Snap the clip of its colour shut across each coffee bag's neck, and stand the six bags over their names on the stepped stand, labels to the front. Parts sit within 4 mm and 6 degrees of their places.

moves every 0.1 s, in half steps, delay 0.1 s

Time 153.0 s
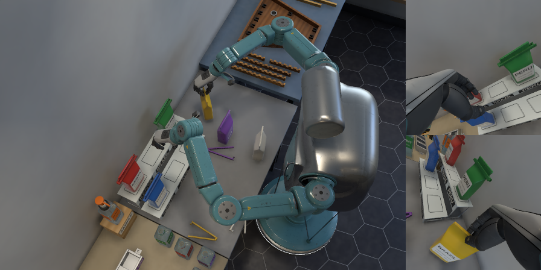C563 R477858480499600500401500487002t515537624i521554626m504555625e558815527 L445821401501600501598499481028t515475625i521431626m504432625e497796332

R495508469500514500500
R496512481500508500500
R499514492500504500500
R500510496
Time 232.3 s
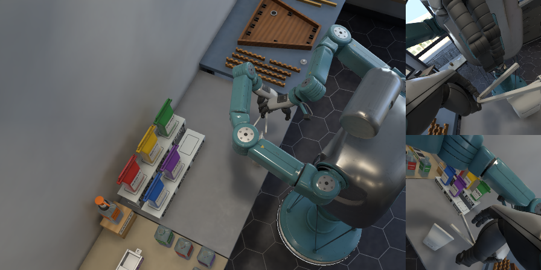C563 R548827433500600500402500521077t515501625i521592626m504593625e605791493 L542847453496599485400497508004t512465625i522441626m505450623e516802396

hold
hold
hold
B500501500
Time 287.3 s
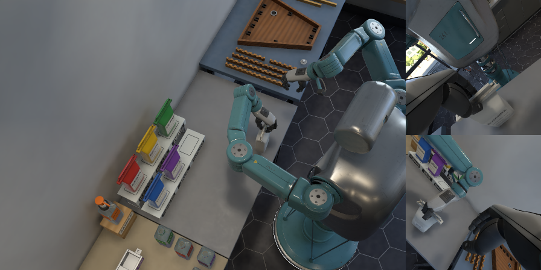C563 R568828464503600507407500538028t515525625i521568625m504568625e640797503 L541868441500600500408500539011t515467624i521442626m504441626e511813386

L496468500500498500500
L494464499500494500500
L490468499500488500500
L484474500500482500500
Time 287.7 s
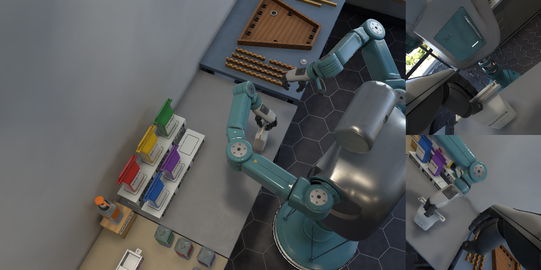C563 R568828464503600507407500538028t515525625i521568625m504568625e640797503 L540862441499600499407500536011t515467624i521442626m505441626e510810384

L480482500500478500500
L474486499500472500500
L468490499500468500500
L464492498500464500500e479492466
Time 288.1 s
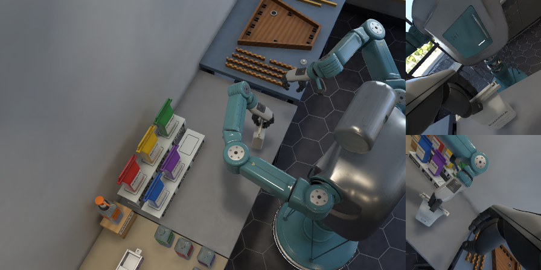C563 R568828464503600507407500538028t515525625i521568625m504568625e640797503 L535858441499600499402499519011t515467624i521442626m505441626e506809379

L464492498500462500500e480490464
L462492498500460500500e480492462
L462492498500460500500e480496460
L462492498500460500500e482496460
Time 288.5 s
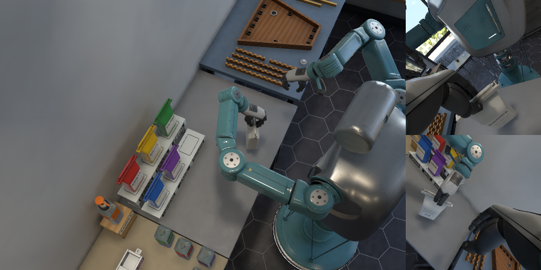C563 R568828464503600507407500538028t515525625i521568625m504568625e640797503 L528857440500600499400500492011t515467624i521442626m505441626e502807372

L462490498500462500500e484494460
L462490498502462500500e486492464
L464492498500460500500e486494460
L464492498500460500500e488494465
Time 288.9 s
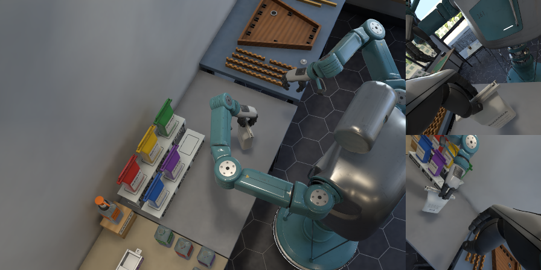C563 R568828464503600507407500538028t515525625i521568625m504568625e640797503 L520855440500600500407500464011t515467624i521442626m505441626e499806364

L462494498500460500500e490494465
L462492498500462500500e492490465
L462492498500462500500e492490465
L462492498500460500500e493492469
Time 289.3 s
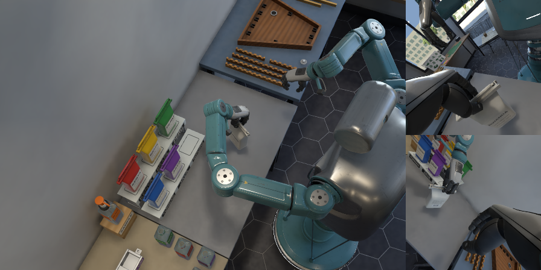C563 R568828464503600507407500538028t515525625i521568625m504568625e640797503 L512854440500600499420500440011t515467624i521442626m505441626e497804357

L462492498500460500500e493490469
L464490498502460500500e495488471
L464494498500462500500e497490474
L462490500500462500500e496488478
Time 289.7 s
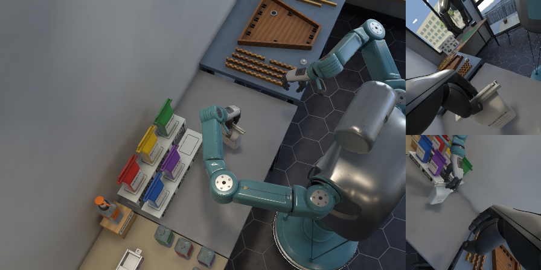C563 R568827464503600507407500538028t515525625i521568625m504568625e640797503 L504852439501600500441500419011t515467624i521442626m505441626e496802351

L462494498500460500500e496488478
L462492498500460500500e498484478
L464488498502460500500
L464492498500460502500
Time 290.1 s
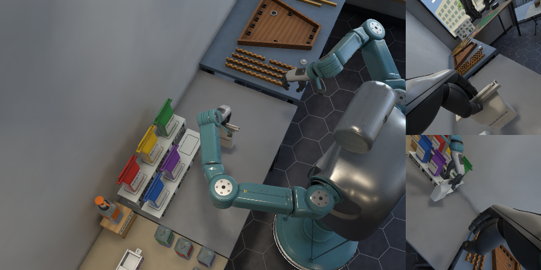C563 R568827464503600507407500538028t515525625i521568625m504568625e640797503 L496851439501600500466500406011t515467624i521442626m505441626e495799347

L462494498500462502500
L462492498500462500500
L462490498500460500500
L464492498500460500500
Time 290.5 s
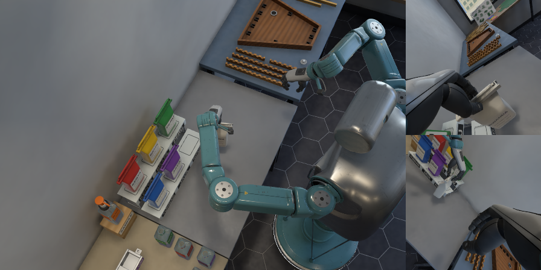C563 R568828464503600507407500538028t515525625i521568625m504568625e640797503 L489849439501600500493500400011t515467624i521442626m505441626e495797344

L462492498500460500500
L462492498500460500500e502480498
L462490500500460500500e504476502
L464490500500460500500
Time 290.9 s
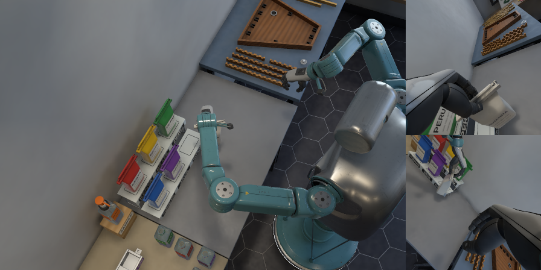C563 R568828464503600507407500538028t515525625i521568625m504568625e640797503 L481848438501600500522500402011t515467624i521442626m505441626e496793344

L464492498500460502500
L462492498500462502500
L462492498500462500500
L464492498500460500500
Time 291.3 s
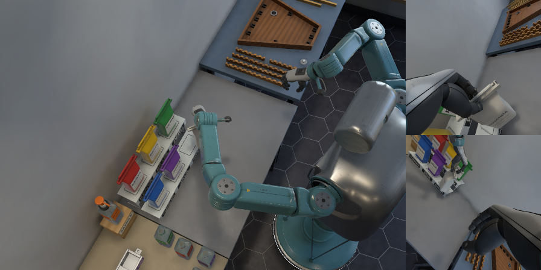C563 R568828464503600507407500538028t515525625i521568625m504568625e640797503 L473846438501600500548500412011t515467624i521442626m505441626e496791346

L464492498500460500500
L464490498500460500500
L462492498500460500500
L466494499500464502500e504490524
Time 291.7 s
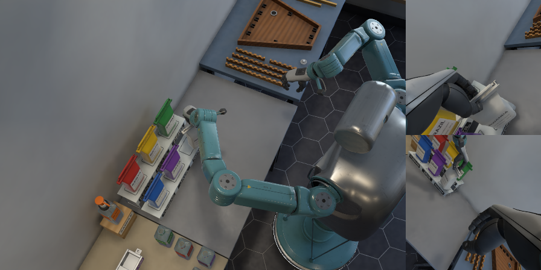C563 R568828464503600507407500538028t515525625i521568625m504568625e640797503 L464845438501600501574500432011t515467624i521442626m505441626e497789350

L468498499500466502500e505490525
L474502499500472500500e506494523
L478508500500476500500
L484516498500482500500
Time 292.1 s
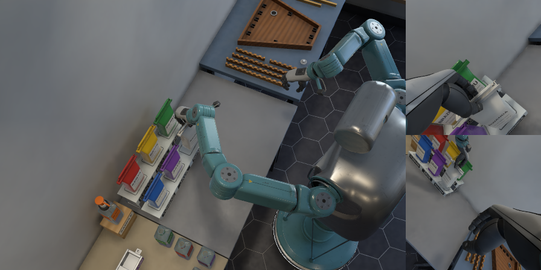C563 R568828464503600507407500538028t515525625i521568625m504568625e640797503 L459845438501600501585500448011t515467624i521442626m505441626e498788354

L488524499500488500500
L494524499500494502500
L498520500
L500512500500500500500
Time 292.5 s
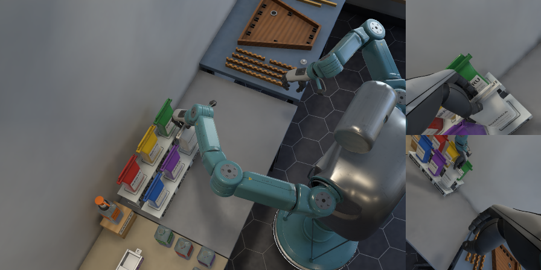C563 R568828464503600507407500538028t515525625i521568625m504568625e640797503 L457849438500600501589500455011t515467624i521442626m505441626e498790356

L500506500
hold
hold
hold
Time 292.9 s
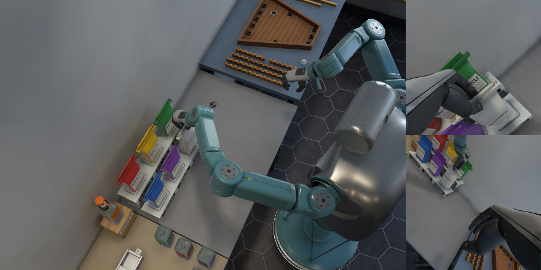C563 R568828464503600507407500538028t515525625i521568625m504568625e640797503 L457851438500600501589500455011t515467624i521442626m505441626e498791356

L500502500500498500500
L498508502
L496514502
L496516504500498500500
L496516502
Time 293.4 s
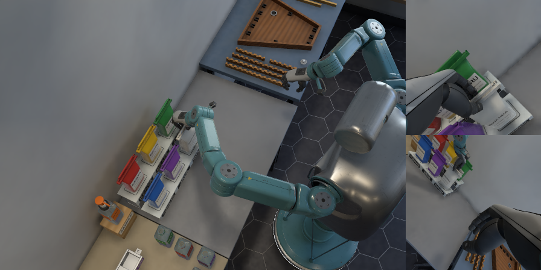C563 R568828464503600507407500538028t515525625i521568625m504568625e640797503 L456853438501600501590500456011t515467624i521442626m505441626e498792357

L498514502
L502512500
L504510500
L504508498
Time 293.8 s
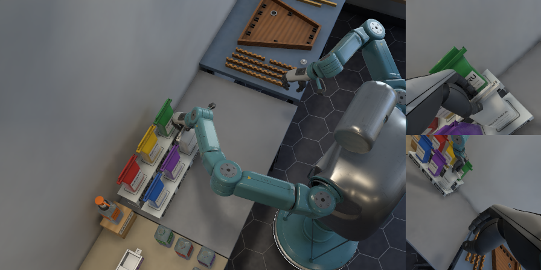C563 R568828464503600507407500538028t515525625i521568625m504568625e640797503 L456856438501600501590500456011t515467624i521442626m505441626e498794357

L502506498
hold
hold
hold
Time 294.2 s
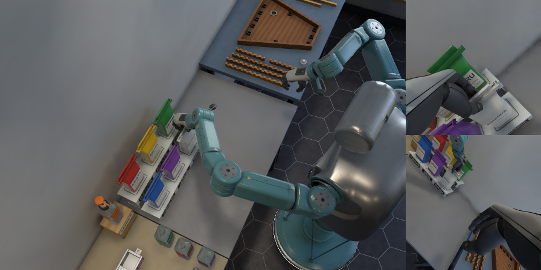C563 R568828464503600507407500538028t515525625i521568625m504568625e640797503 L457857438500600501590500456011t515467624i521442626m505441626e498794357

L500502500t501491498i500507498m500504499
Lt501500500i500501500m500501500
Lt500501500i500499500m500499500
Lt500501500i500498500m500498500
Lt500501500i500498500m500497500
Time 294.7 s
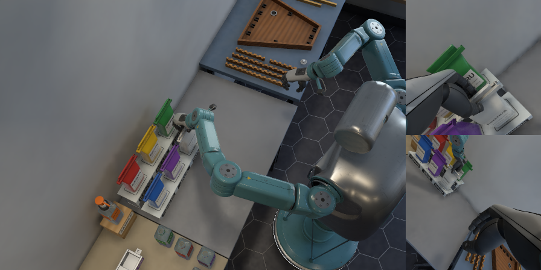C563 R568828464503600507407500538028t515525625i521568625m504568625e640797503 L456857438500600501590500456015t515469625i521440626m505440626e498794357

L502498500t500502500i500497500m500497500
L502490500t500507499i500491499m500492499
L500476500t500506499i500492499
L500456500t500503500i500495500m500495500e504474496
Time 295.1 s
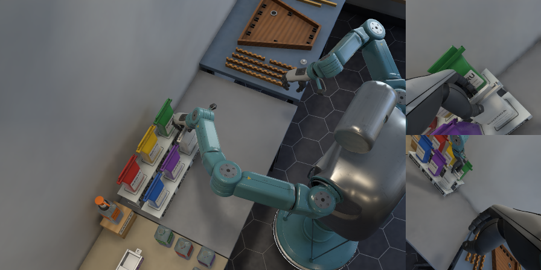C563 R568828464503600507407500538028t515525625i521568625m504568625e640797503 L457855438501600501590500456026t515474624i521433626m504433625e498793357

L500438498i500499500
L507424493
L513420487
L522434478
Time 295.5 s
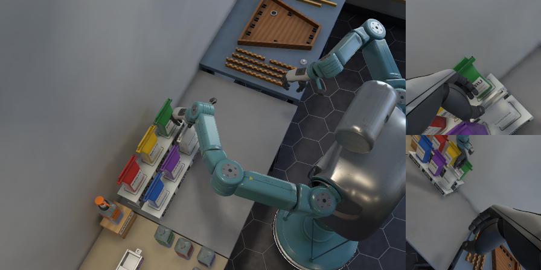C563 R568828464503600507407500538028t515525625i521568625m504568625e640797503 L458841437500600501590500456028t515475625i521432626m504431626e499786354

L533456469
L544478460e501476452
L547492457e501480448
L538500466500500498500
